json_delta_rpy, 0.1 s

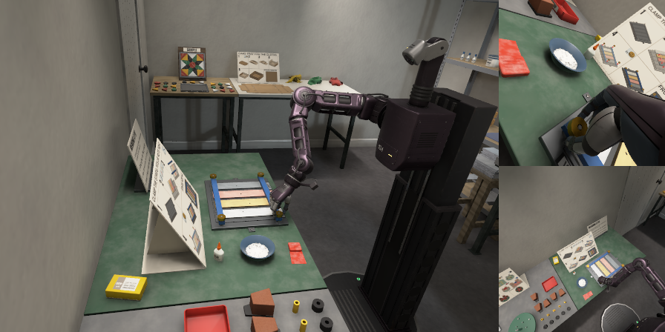R 488 -11 48, 0 0 -100, 93 37 0, 17, tips 13 18 105, 13 58 106, 5 37 62, -8 34 55, -18 33 50. Base. Camera 848 950 765, -21 -86 -46, -98 20 7

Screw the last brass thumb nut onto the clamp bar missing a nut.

{"arm": {"grip": 0.13, "thumb": {"thumb_x": 0.0, "thumb_y": 1.4, "thumb_z": 0.0}, "index": {"index_x": 0.0, "index_y": 2.6, "index_z": 0.2}}}
